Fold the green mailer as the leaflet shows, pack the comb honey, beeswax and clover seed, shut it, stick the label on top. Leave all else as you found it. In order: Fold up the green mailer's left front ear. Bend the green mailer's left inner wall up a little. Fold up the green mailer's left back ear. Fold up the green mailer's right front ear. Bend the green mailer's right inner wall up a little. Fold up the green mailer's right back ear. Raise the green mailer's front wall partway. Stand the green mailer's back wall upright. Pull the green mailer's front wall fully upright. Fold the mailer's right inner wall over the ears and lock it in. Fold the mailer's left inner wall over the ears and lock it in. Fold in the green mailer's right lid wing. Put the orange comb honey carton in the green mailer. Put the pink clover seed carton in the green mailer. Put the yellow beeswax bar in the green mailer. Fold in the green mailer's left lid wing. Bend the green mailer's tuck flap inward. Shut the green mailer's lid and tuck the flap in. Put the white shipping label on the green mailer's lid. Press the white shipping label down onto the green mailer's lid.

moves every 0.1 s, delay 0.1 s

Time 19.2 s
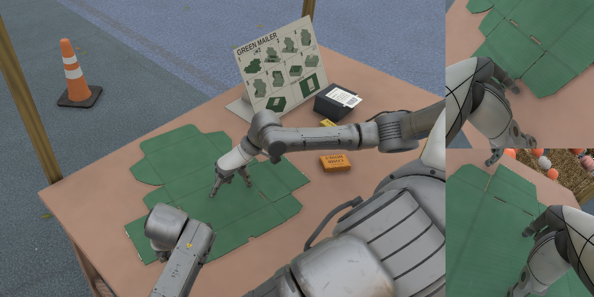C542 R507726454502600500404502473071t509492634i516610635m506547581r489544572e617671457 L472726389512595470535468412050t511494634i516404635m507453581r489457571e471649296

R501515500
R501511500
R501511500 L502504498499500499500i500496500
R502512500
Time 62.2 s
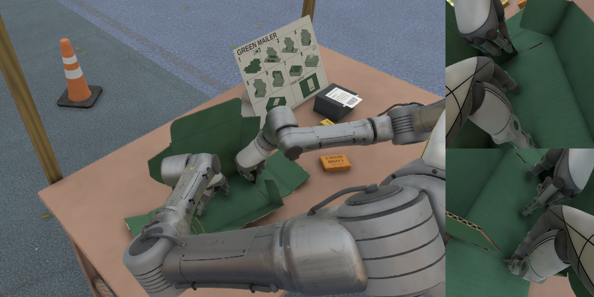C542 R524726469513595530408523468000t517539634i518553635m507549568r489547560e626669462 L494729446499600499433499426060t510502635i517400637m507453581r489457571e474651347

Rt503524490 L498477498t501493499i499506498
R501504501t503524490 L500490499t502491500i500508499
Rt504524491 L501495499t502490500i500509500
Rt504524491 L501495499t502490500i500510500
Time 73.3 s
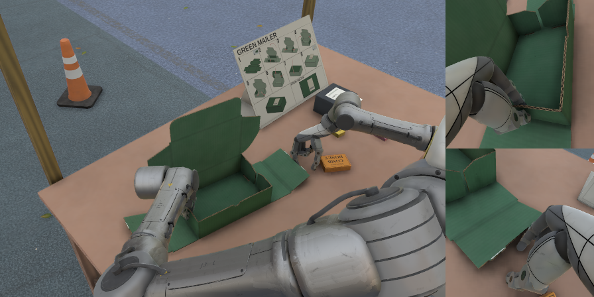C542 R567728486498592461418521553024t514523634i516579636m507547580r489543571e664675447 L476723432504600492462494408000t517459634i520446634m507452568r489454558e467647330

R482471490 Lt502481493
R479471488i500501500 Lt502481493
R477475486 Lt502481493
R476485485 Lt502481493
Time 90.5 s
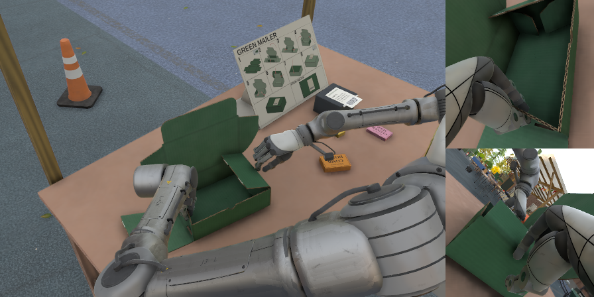C542 R528712465439579495429442459018t513519634i519559631m507547580r489544571e657658470 L476723431505599490462493408000t517461635i521446634m507452568r489454559e467646330

R495501495490500517500t500499500e494546449 Lt503479493
R494502495490500517500e486540452 Lt503478493
R494502496490500516500i500535497 Lt503477493
R495501497493500512500i501529498 Lt503476493
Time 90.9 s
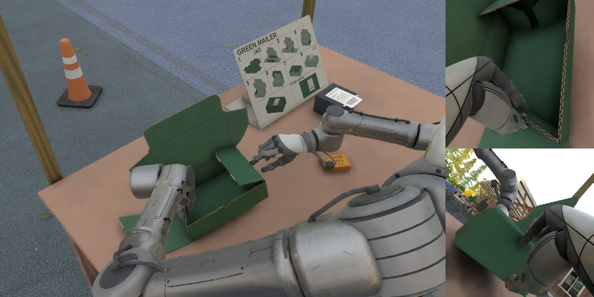C542 R529710465421560485446421470034t513518634i515589634m507547580r489544571e657674452 L475722431507599491461495408000t516465635i521448634m507452568r489454559e466645330

R495500497497500506500i501522498 Lt503476493
Ri502515498 Lt503476492
R499501498i501483502 Lt502479493
R501501499i500474503 Lt502480493
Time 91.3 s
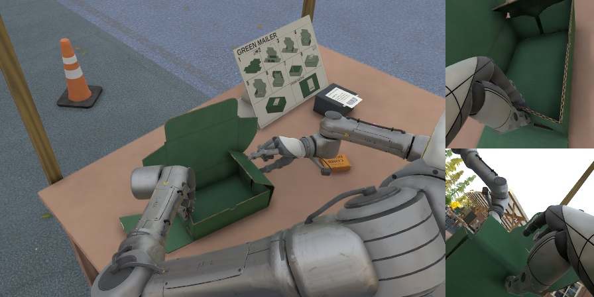C542 R527710464416552483453416473046t513517634i516611633m507547580r489544571e653680444 L476723431507599491462494408000t517461635i520446634m507452568r489454558e467646330

Rt500502500i500476502 Lt502480493
Lt502480493
R502500499 Lt502480493
Lt502480493
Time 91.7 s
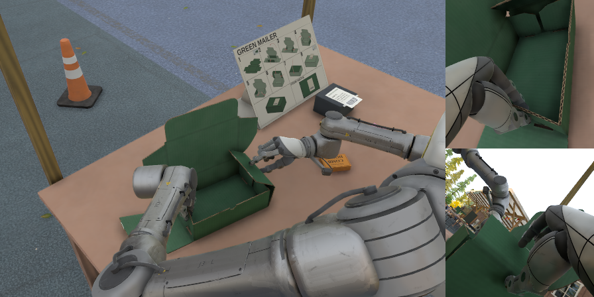C542 R527710464417553483453416473032t513518634i516585636m507547580r489544571e653680444 L476723431505599491462493408000t517461635i520446634m507452568r489454558e467646330

Lt502479493
Lt502480493
Lt502480493
R499500500500500499500t500498500i500498500 Lt502479493
R497501499503499494500i500495500 Lt502479493
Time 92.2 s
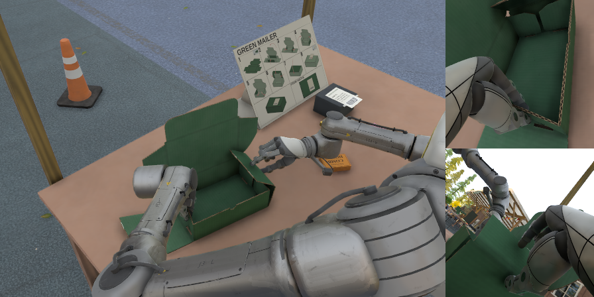C542 R528710464417553483452416473032t513518634i516584636m507547580r489544571e654680444 L476723431505599491462493408000t517461635i520446634m507452568r489454558e467646330

R495503497507499488500t500499500i500499500 Lt502479493
R493503496509500485500t500505499i500496499m500500499r500500499 Lt502480493
R493503496509500484500t501508499i501495499m500500497r500500498e504467544 Lt502480492
R493503496509500484500t501508499i501493499r500500497 Lt502480492
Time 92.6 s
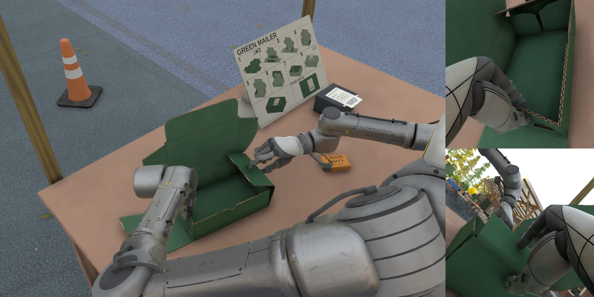C542 R526712463427567488440428466030t513518634i516581635m507547580r489544571e656674452 L476723431505599491462493408000t517461635i520446634m507452568r489454558e467646330

R494505498509500484500t500507500i500494500m500500497r500500497 Lt502480493
R495505499508500485500t500505500i500495500m500500497r500501497e483452548 Lt502480493
R496502496507499488500t500505500i500495500e486475524 Lt502480493
R495501494506499490500t500505499i501494499e493507496 Lt502479493
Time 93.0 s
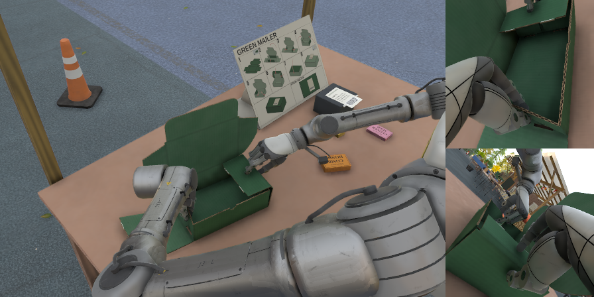C542 R524714463443582497426447458020t514525634i516575635m507547576r489544567e652655473 L476723431505599491462493408000t517461635i520446634m507452568r489454558e467646330

R495504495507500488500t500506499i501494499m500500498r500500499e494525481 Lt502479493
R496507497509501485500t500506499i501494499r500500498e489524482 Lt502479493
R497508498509501484500t499505499r500500499e484517488 Lt502480493
R498510498509501484500t499504500i500494499 Lt502480493
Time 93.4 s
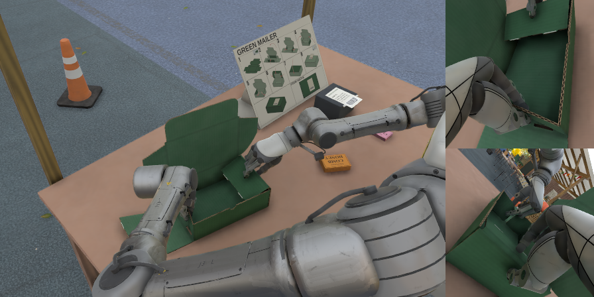C542 R523716462459591506419466452016t515528633i517573635m507547573r489545565e649660470 L476723431505599491462493408000t517461635i520446634m507452568r489454558e467646330

R498510499508501485500t499503500m500500501 Lt502480493
R499508500508501487500t499503500i500495499r500500501 Lt502480493
R500506501506500491500t499504499 L502506498t502480493
R501505501504500494500t499504499i501496500 L502505498t502480493
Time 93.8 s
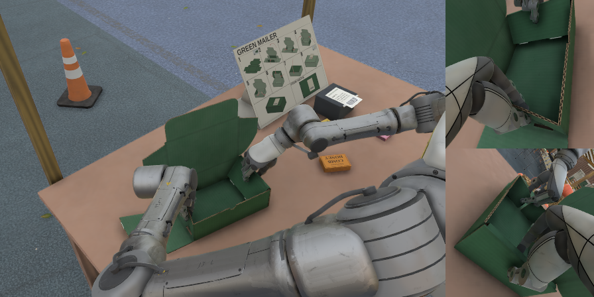C542 R523719462477596517414488451011t515530633i517569634m507547574r489545566e642663468 L476723431505599491462493408000t517461635i520446634m507452568r489454558e467646330

R502505501502500495500t499505499i501495500m500501500 Lt502480493
R502504501502500495500t499506499i501494499m500501499r500500499 L502505498t502479493
Rt499507499i501492498m500501498r500500498 Lt502479493
Rt499507499i501491498r500501498 Lt502479493
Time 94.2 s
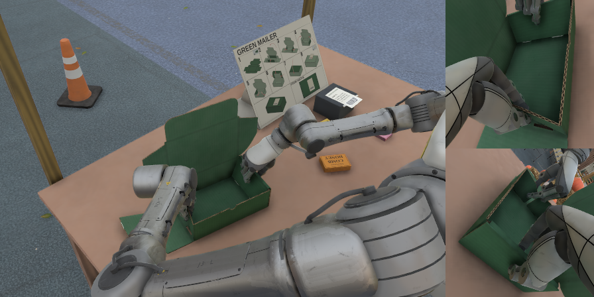C542 R523720462484596520413496450007t516534633i517566634m507548573r489545565e639663469 L476723431505599490462493408000t517461635i520446634m507452568r489454559e467646330

Rt498508498i501491498m500500498r500501498 Lt502479493
Rt498510497i501490497m500500498r500501498 Lt502480493
Rt498511497i501489497 Lt502480493
Rt499512497i502488496m500501498r500501498 Lt502479492
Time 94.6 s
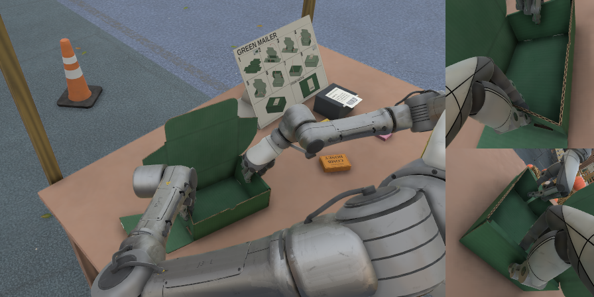C542 R524720462484597521413496450004t516536633i517564634m507548570r489546563e639663469 L476723431506599490462493408000t517461635i520446634m507452568r489454559e467646330

Rt498513496i502487495 Lt502479492
R501501500500500499500t499515496i503485495m499500500r499500500 Lt502479493
R501502500501500499500t499516495i503484494m500499501r500499501 Lt502480493
R502502500501500499500t499517495i503483494 Lt502480493
R502503500501500498500t499518494i502481493 Lt502479493
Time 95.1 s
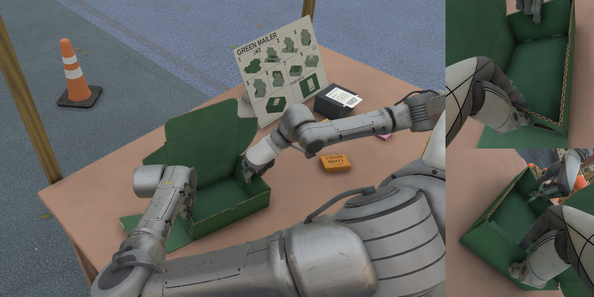C542 R524720463485596522413497450003t516537633i519563634m507548570r489546562e638663469 L476723431506599490462493408000t517461635i520446634m507452568r489454559e467646330

R502503501t499519493i502480492 Lt502479493
R503503501500500498500t499519493i503478491 Lt502479493
R503504502501500498500t499520492 Lt502480492
R503504502t499521492i504476490 Lt502480493
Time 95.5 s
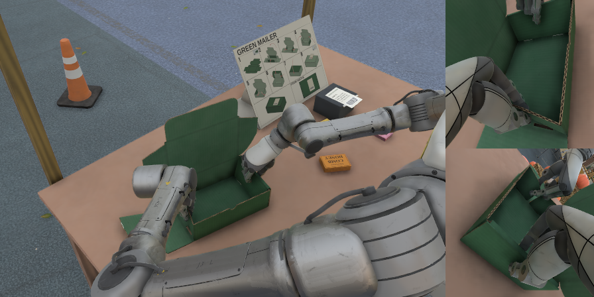C542 R524720463487597522413499450002t516537633i517564635m507548570r489545562e638663469 L476723431506599490462493408000t517461635i520446634m507452568r489454559e467646330

R504503502498500503500t499522491i504475489m500501499r500500499 Lt502480493
R505503502495500507500t499522491i502474488 Lt502480493
R507503502494499510500t499524490i500473487r500501499 Lt502480493
R506503503494499510500t499524490i504472486m500500499 Lt502480493
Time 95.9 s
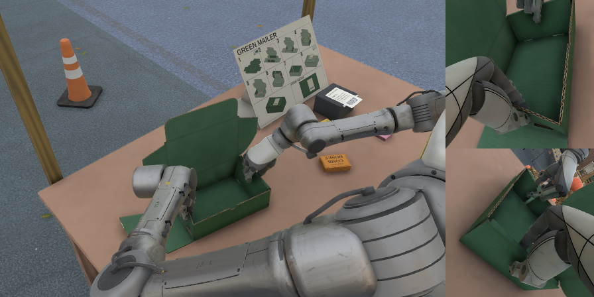C542 R524720463481596519413492451002t517538633i518564635m507548569r489545562e640663469 L476723431506599490462493408000t517461635i520446634m507452568r489454559e467646330

R506502503494500510500t499524490i504470486r500501499 Lt502480493
R505502503493500510500t499523490i504470485m500500499 Lt502480493
R505502503493500511500t499523490 Lt502480493
R505501502494500511500t499522491i505469485 Lt502480493
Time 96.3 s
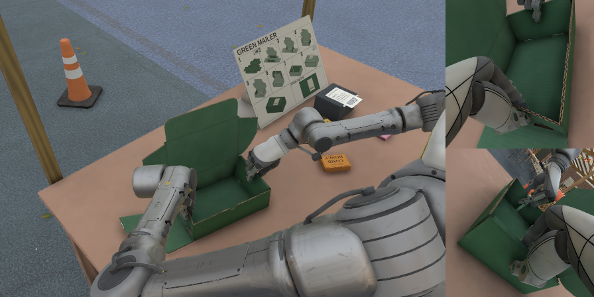C542 R524720463467594510416475451000t517540632i518565635m507548568r489547561e646662468 L476723431506599490462493408000t517461635i520446634m507452568r489454559e467646330

R505501502494500511500t498521491 Lt502480493
R505500502494500510500t498521492 Lt502479493
R504500502496501506500t498520492i505469484 Lt502480493
R503500501498501503500t497520492i505469485 Lt502479493
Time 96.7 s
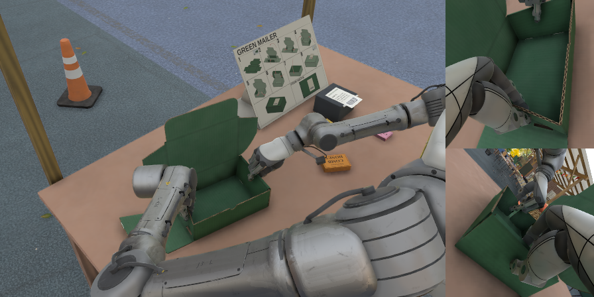C542 R525721463454589503421461454000t517542631i518565635m507548568r489547561e650659471 L476723431506599490462493408000t517461635i520446634m507452568r489454559e467646330

Rt497519492 Lt502479493
R502499501t497519492 Lt502479493
Rt497519493i505468484 Lt502479492
R502499500500500499500t497516493i504471486 Lt502479492
R501500499504500493500t496513495i504475488m500500499 Lt502479492
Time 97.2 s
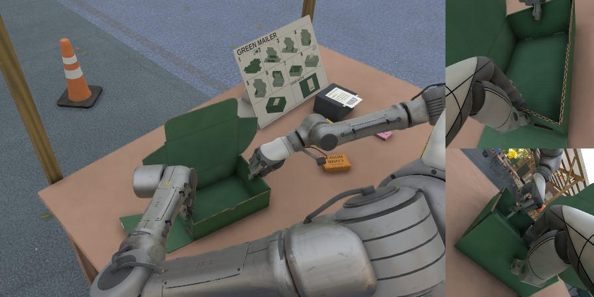C542 R525721463453588503421459454000t517542631i518565635m507548568r489547561e651659471 L476723431506599490462493408000t517461635i520446634m507452568r489454559e467646330

R500500499507500487500t495511496i503477490 Lt502480493
R499500499509501484500t495509497i504479491 Lt502480493
R498501499510501483500t495508498i504480492 Lt502480493
R499503499510501483500t494508497 Lt502480493
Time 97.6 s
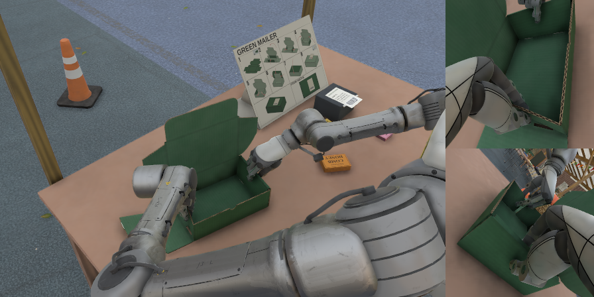C542 R525720463467594510416476451000t517540632i517564635m507548567r489547561e647662469 L476723431506599490462493408000t517461635i520446634m507452568r489454559e467646330

R499504499510500483500t494509497i503482493 Lt502480493
R499505499510500483500t494509497i502483494 Lt502480493
R500505500509500484500t494509497i502484494 Lt502480493
R501505501506500489500t494510497 Lt502480493
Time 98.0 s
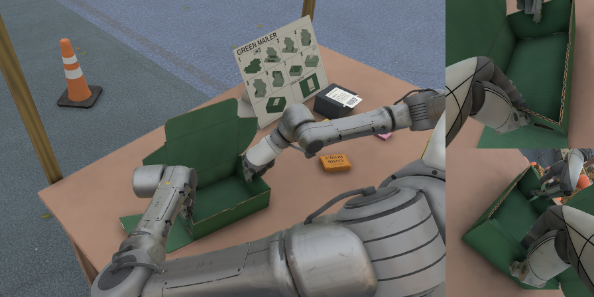C542 R524720463489596524414503450001t517538633i517562634m507548567r489547561e637662470 L476723431506599490462493408000t517461635i520446634m507452568r489454559e467646330

Rt494511496 Lt502480493
Rt494511496 Lt502480493
Rt494512496i503486495 Lt502480493
Rt494516494i503482492m500500501 Lt502480493
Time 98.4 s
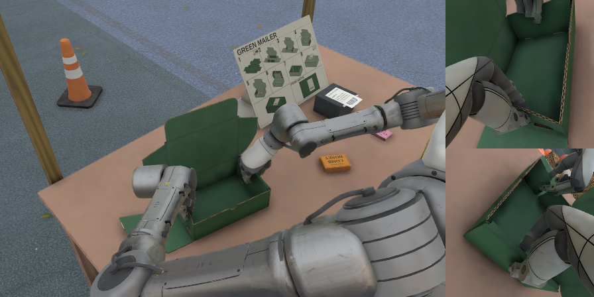C542 R524720462497596529414513450002t516537633i517561634m507548567r489547561e632661470 L476723431506599490462493408000t517461635i520446634m507452568r489454559e467646330

Rt496524490i505474488 Lt502480493
Rt496526489i505473487 Lt502480493
Rt496526489 Lt502480493
R504504503499500500500t496525489 Lt502480493
R505504503497500504500t496525489 Lt502480493
R506504503495500508500t496525489 Lt502480493
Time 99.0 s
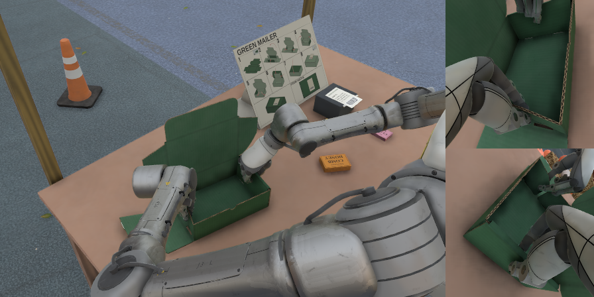C542 R524720463496596528414511450001t517538633i518561634m507548568r489547561e632661470 L476723431506599490462493408000t517461635i520446634m507452568r489454559e467646330

R507504504493500511500t496525489 Lt502480493
R507503504492500513500t495524490i505472486 Lt502480493
R507503503492500513500t495523490 Lt502480493
R506503503492500514500t495522491 Lt502480493
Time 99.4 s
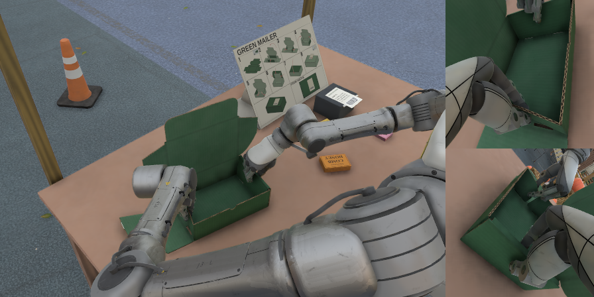C542 R524720463480596519414492450000t517540632i518562634m507548568r489547561e640663469 L476723431506599490462493408000t517461635i520446634m507452568r489454559e467646330

R506503503491500514500t494522491 Lt502480493
R506502503491500514500t494522491i505471485 Lt502479493
R506502503492500514500t494521491 Lt502479493
R505501502492500513500t494519492 Lt502479493
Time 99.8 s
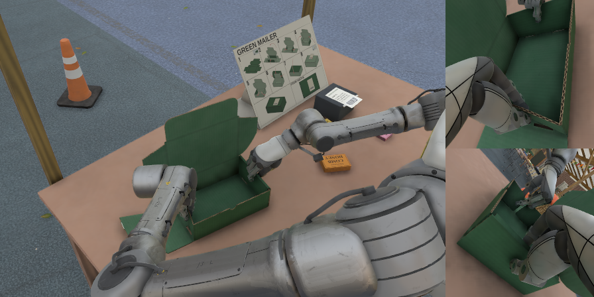C542 R525721463462592508418470452000t517542631i518561634m507548568r489547561e648662469 L476723431506599490462493408000t517461635i520446634m507452568r489454559e467646330

R505501501493500512500t493518492 Lt502479492
R505501501494500510500t493518492e500480516 Lt502479492
R504500502494501509500t493518493e497480516 Lt502479492
Rt492517493e496485512 Lt502479493
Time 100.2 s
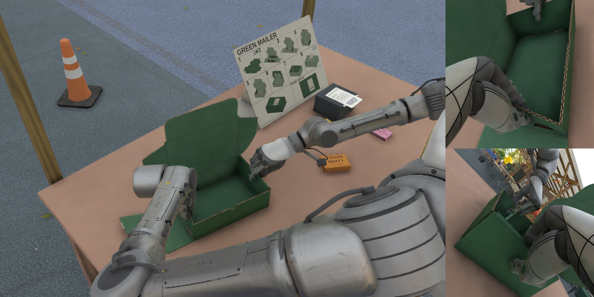C542 R525721464448585500424453455000t518543631i519562635m507548568r489547561e650656474 L476723431506599490462493408000t517461635i520446634m507452568r489454559e467646330

R503499501t492517493 Lt502480493
Rt492516494 Lt502480493
Rt492516494 Lt502480493
Rt492516494 Lt502480493
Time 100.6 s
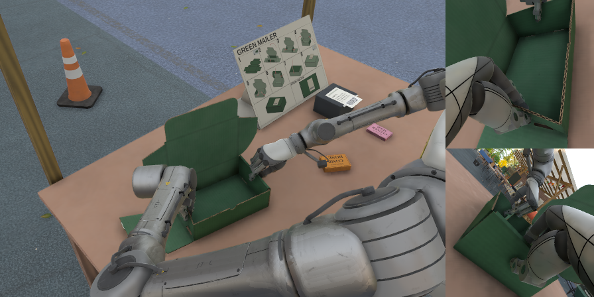C542 R525721464446584498425451456000t518543631i519563635m507548568r489547561e649651478 L476723431506599490462493408000t517461635i520446634m507452568r489454559e467646330

R502499499501500498500t492516494e507519484 Lt502480493
R501500499504500494500t492516494e509529476 Lt502480493
R501501498505501492500t492516493 Lt502480493
R500502498506501490500t491515494i504470484 Lt502480493
